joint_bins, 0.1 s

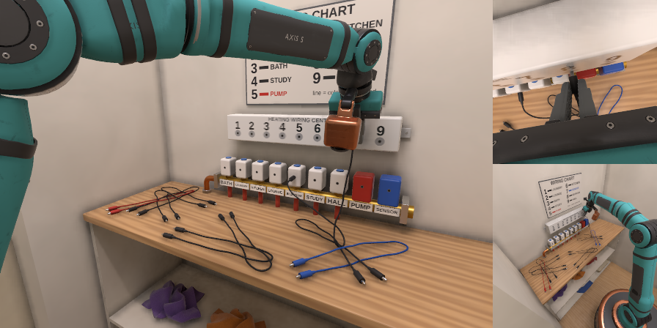R joints 32 17 76 14 62 150, 817 -424 255, 47 -5 -88, -11 -99 0, 11. Camera 80 -456 366, 88 41 -25, 42 -91 -2

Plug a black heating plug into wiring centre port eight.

128 129 127 128 128 128 0
